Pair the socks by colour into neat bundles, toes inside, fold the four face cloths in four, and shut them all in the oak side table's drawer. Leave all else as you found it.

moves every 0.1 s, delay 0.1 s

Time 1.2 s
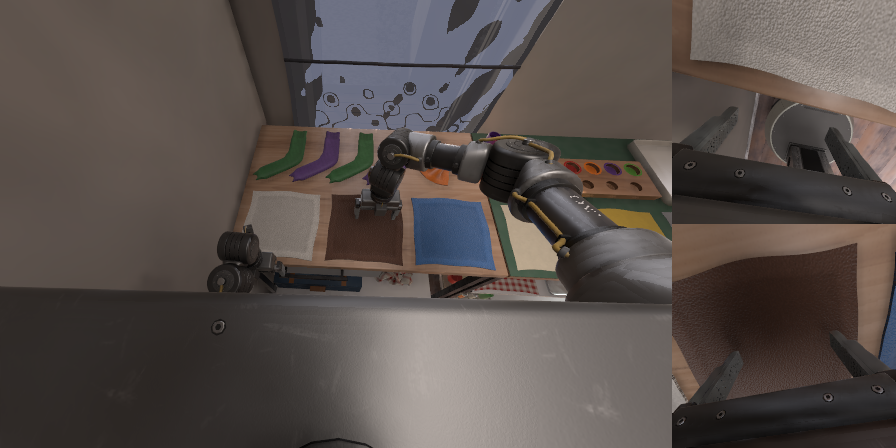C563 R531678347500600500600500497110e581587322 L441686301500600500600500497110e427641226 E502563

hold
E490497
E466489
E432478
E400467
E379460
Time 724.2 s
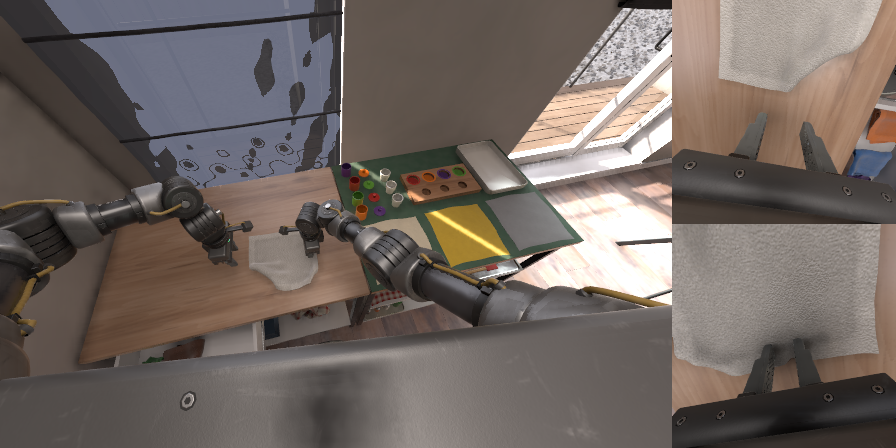C557 R474702349490599498478500597025e527615302 L417675332499600505516505401043e372584297 E494557

hold
R500501499500500500500
hold
R500500500500500500497
hold
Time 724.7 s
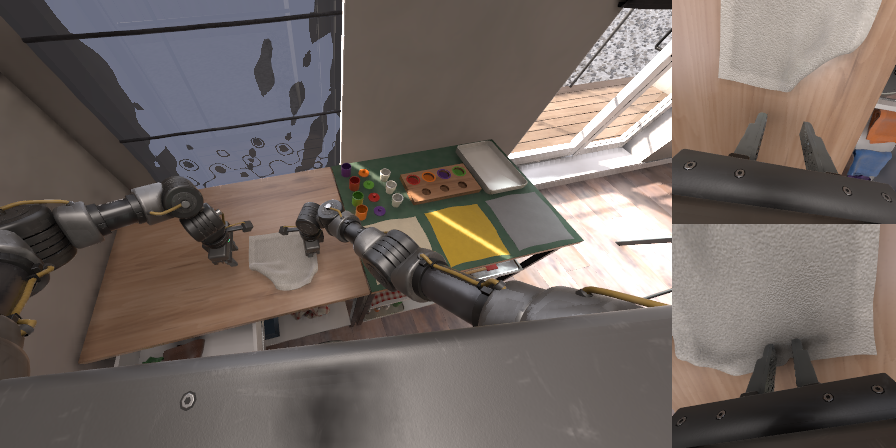C557 R473702349490599498478500597018e528616302 L417675332499600505516505401043e372584297 E494557

hold
hold
R500501500500500500491
R500501500500500500491
R500500499500500500495
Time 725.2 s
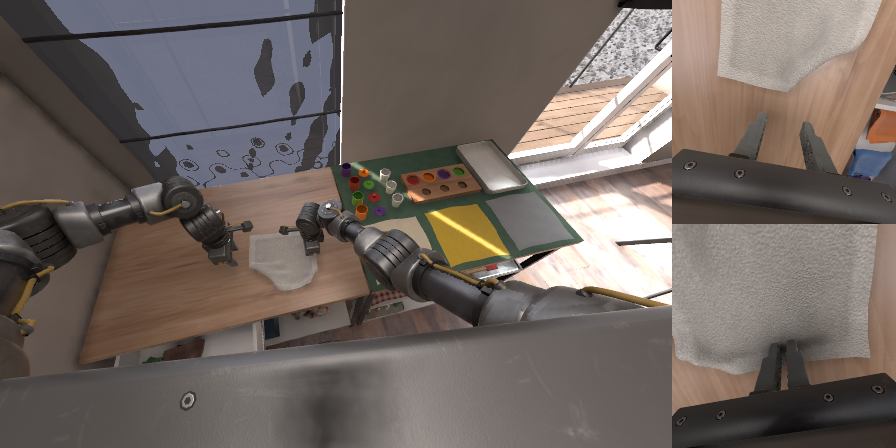C557 R473702349489599498478500597009e527616302 L417675332499600505516505401043e372584297 E494557

hold
hold
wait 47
R504501503
R508501505
R511500507
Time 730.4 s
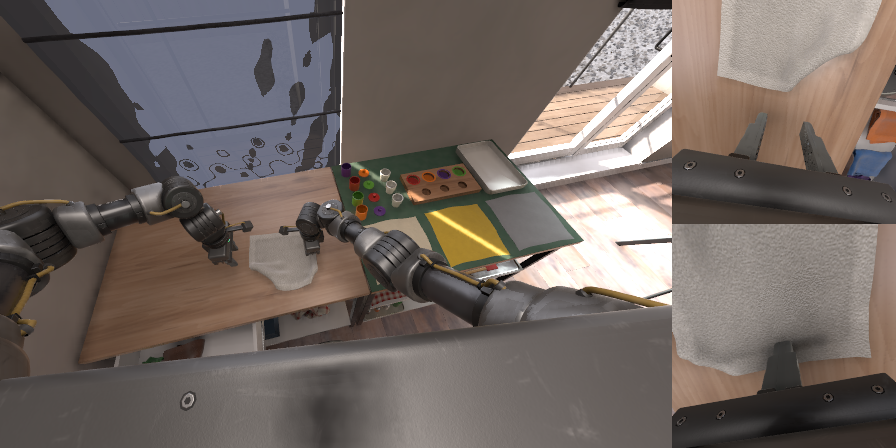C557 R474702350489599498478500597000e529616303 L417675332499600505516505401043e372584297 E494557

R512500507
R512500508
R511501507
R510501506
R510500506
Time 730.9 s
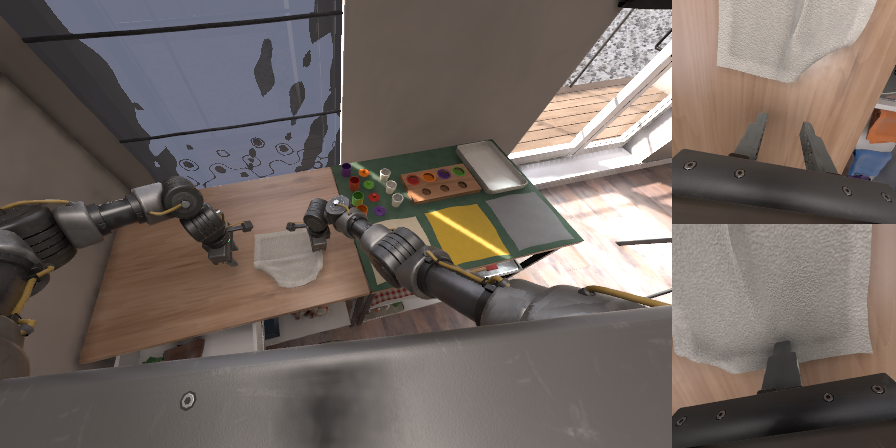C557 R480702353489599498478500597000e532616305 L417675332499600505516505401043e372584297 E494557

R507500504
hold
hold
hold
hold
R505501503
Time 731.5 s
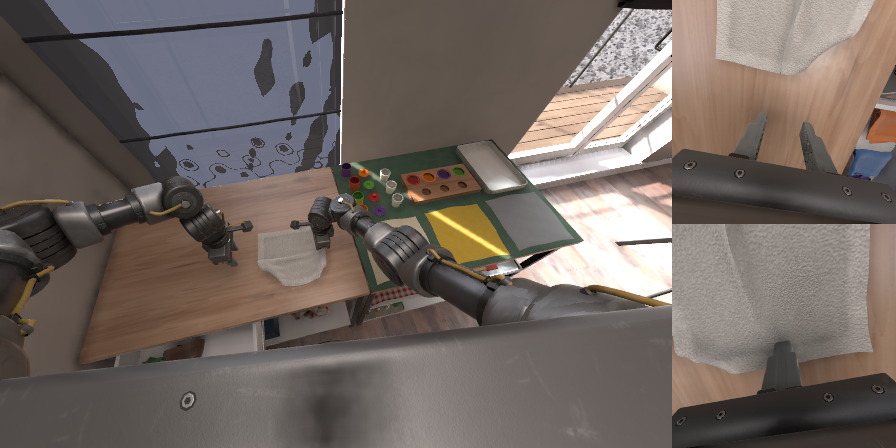C557 R482702354489599498478500597000e533616305 L417675332499600505516505401043e372584297 E494557

R509501506
R512500507
R512500506
R511501506
R511501507
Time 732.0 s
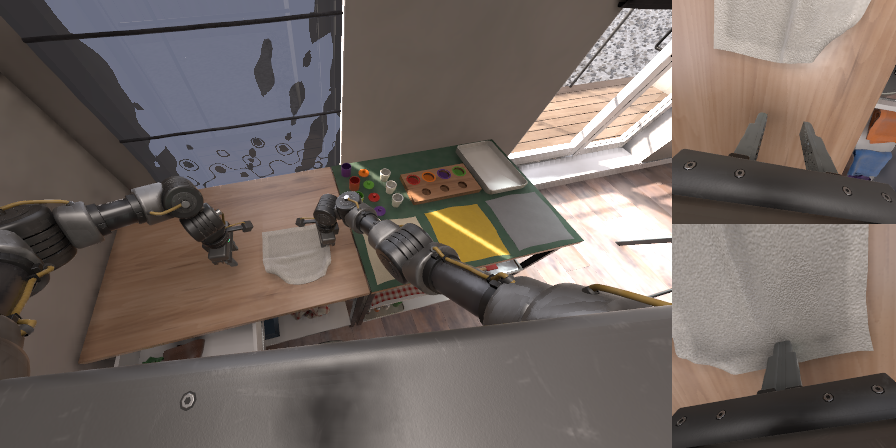C557 R487702357489599498478500597000e536615307 L417675332499600505516505401043e372584297 E494557

R512500507
R512500507
R511500507
R511501507
R511501507
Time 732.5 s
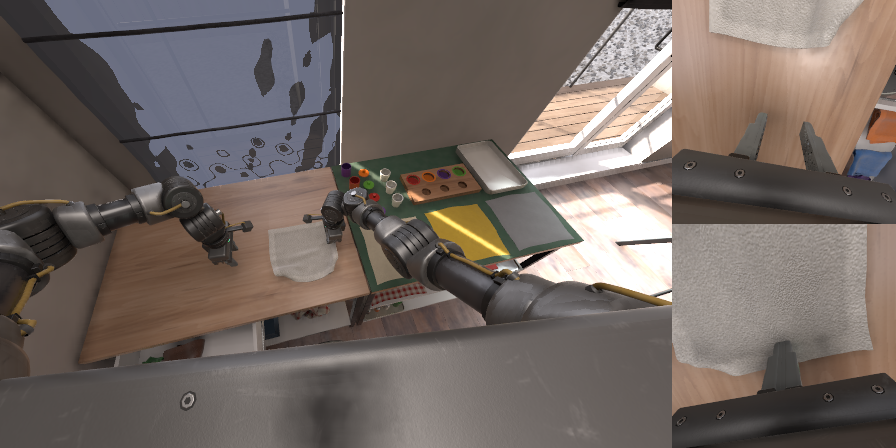C557 R493702361489599498478500597000e538614309 L417675332499600505516505401043e372584297 E494557

R511500506
R508500504
hold
hold
hold
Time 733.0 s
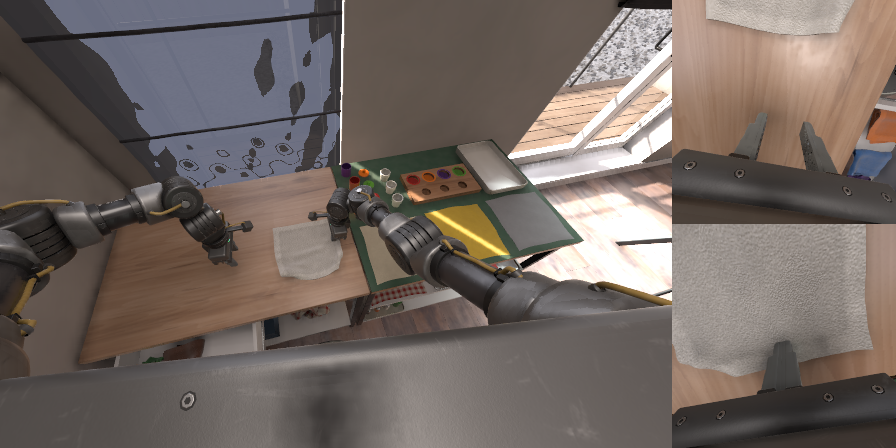C557 R496702363489599498478500597000e540614310 L417675332499600505516505401043e372584297 E494557

R499500500500500500506 L504501502
R500499500500500500509 L509502505500499500500
R500497500 L516503508
R501496500500499499508 L521505511499499499503
R500495500 L526508514498498499500
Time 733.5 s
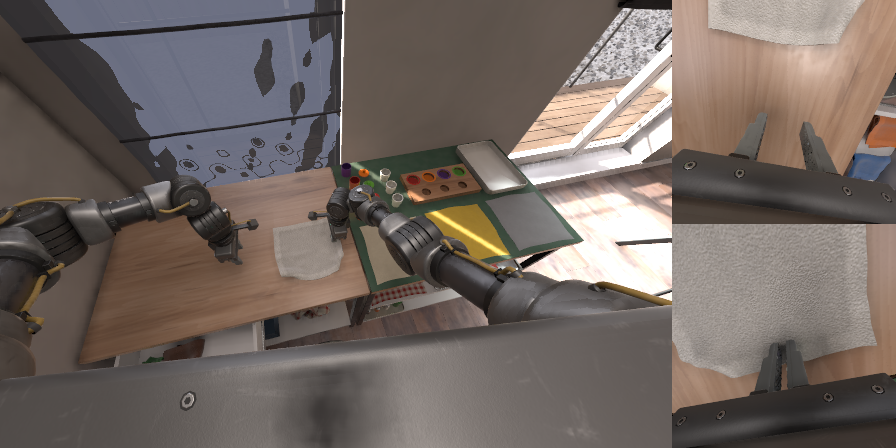C557 R496701363490599498477500597016e540614310 L423677335499600504518504402043e377586300 E494557

R500495500500500499508 L529511515498498500504
R500496499500500498500 L529514514499498500500
R500497499501500497509 L528516514499498500500
R499497499501500497500 L526517513499498499500
R499497499501500497508 L525517513499498499500
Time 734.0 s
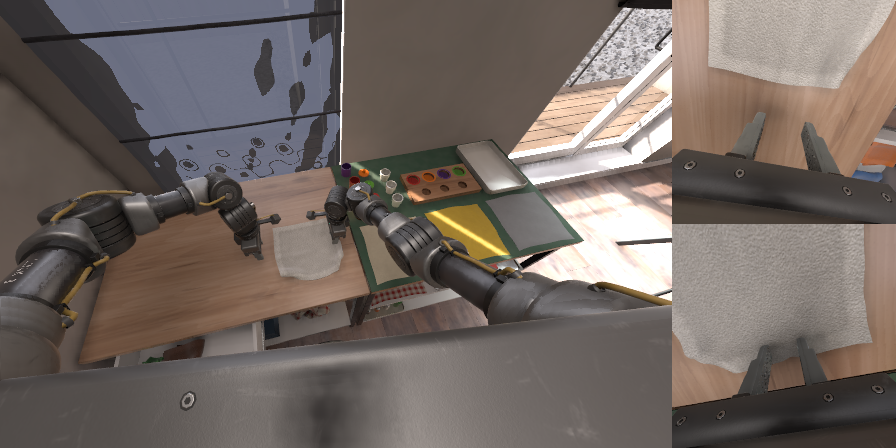C557 R496699362494600499477500597033e540614309 L437684343500600501521501402047e393591308 E494557

R499497498501500497500 L524519512
R498498498501500497505 L523521511
R499499498500500497500 L519522509
R498499499500500497503 L514520507
L509515505
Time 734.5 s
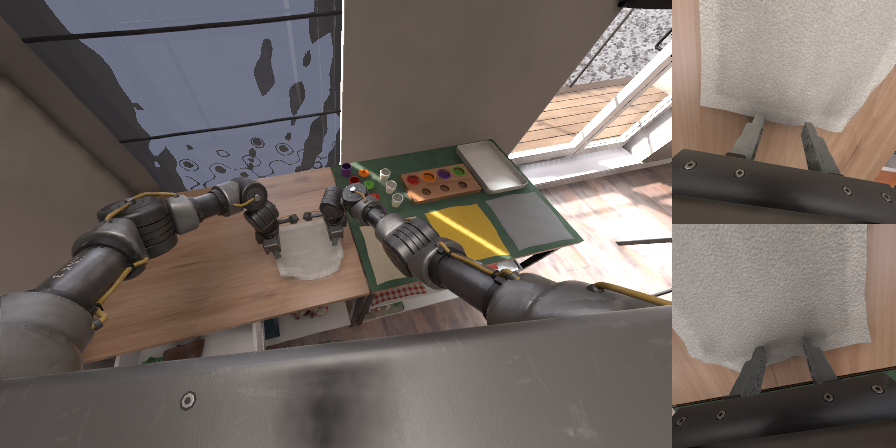C557 R495698362499600500477500597049e538614309 L447695348500600500523500403047e409596311 E494557

L506510503
L503505501
L502502500
hold
hold
hold
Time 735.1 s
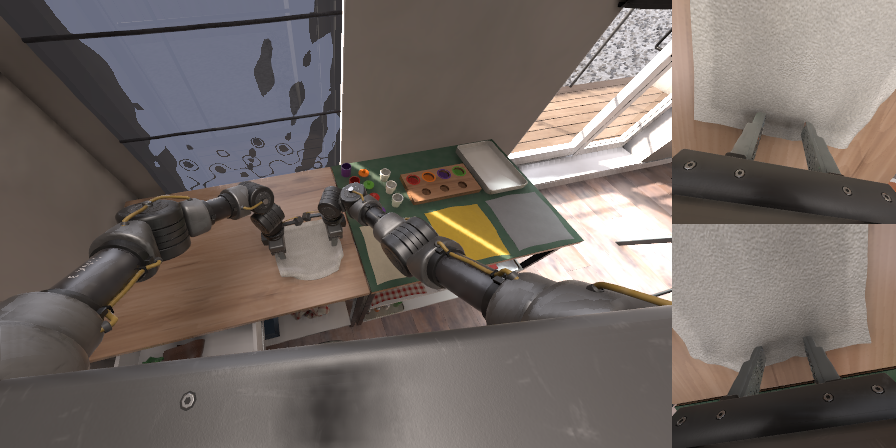C557 R495698362500600500477500597049e538614309 L449698349500600500522500403047e412598311 E494557

R500503498500500499500 L500503500
R501506496 L500506499
R501508495 L501508498
R501507495501500500500 L500507498
R500504497 L501505499
R500502499
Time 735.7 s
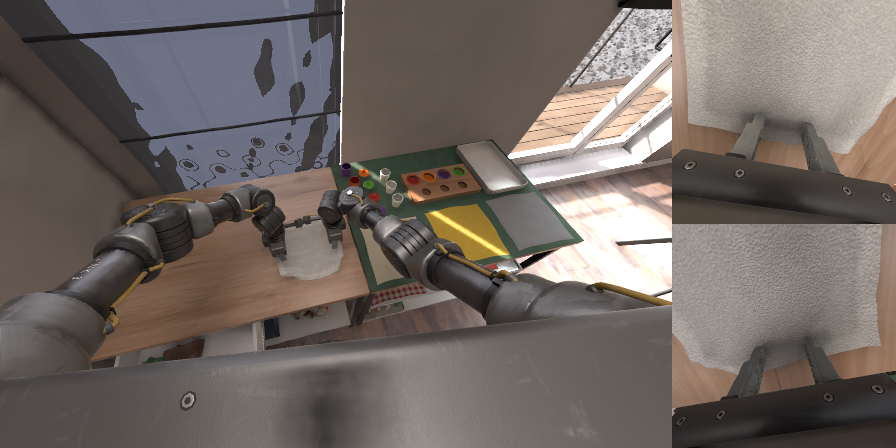C557 R495701360501600500477500597049e538615307 L449701348500600500522500403047e413600310 E494557

hold
hold
hold
R500501500 L500501500
R500502500 L500502500
R500503500 L500503499499500500500
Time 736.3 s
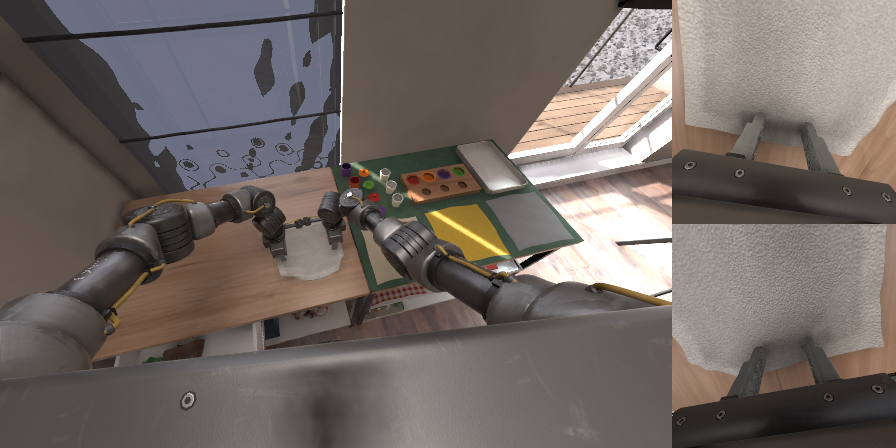C557 R495701360500600501477500597049e538615308 L449701348500600500522500403047e414600310 E494557

R500503500 L500503500
L500502500
hold
hold
R500501500500500500495 L500501500500500500497
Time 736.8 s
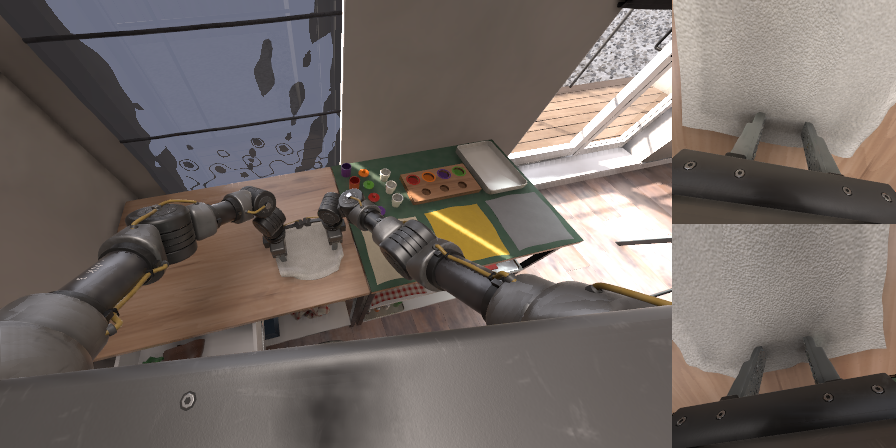C557 R495702360500600501477500597049e537615308 L449702348500600500522500403047e415600310 E494557

hold
hold
hold
hold
hold
hold
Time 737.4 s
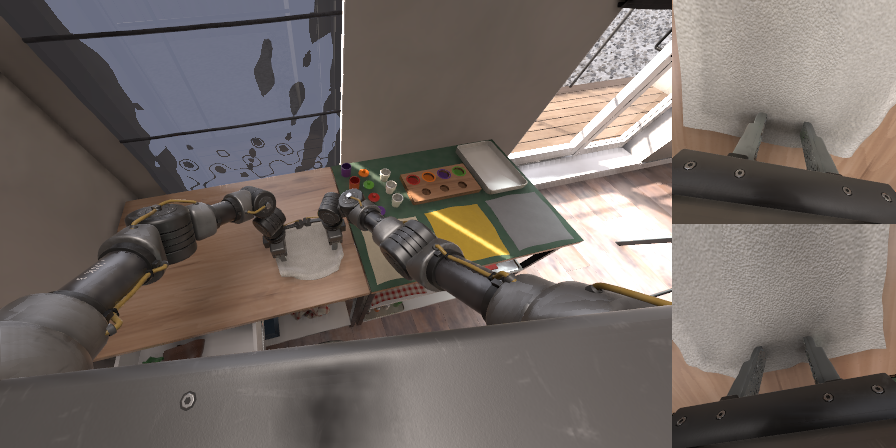C557 R495702360500600501477500597046e537615308 L449702348500600500522500403044e415600310 E494557

hold
R500501499500500500497 L500501500500499500497
hold
L500501500500500500500
hold
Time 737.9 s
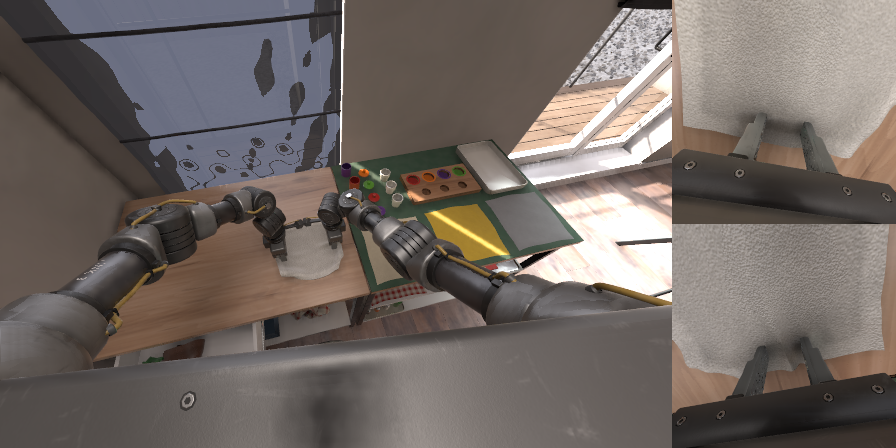C557 R495702360500600501477499597041e538615308 L449702348500600500523500403041e414600310 E494557

hold
R500501500500500500496 L500501500500500500496
hold
R500501500500500500497 L500501500500500500497
hold
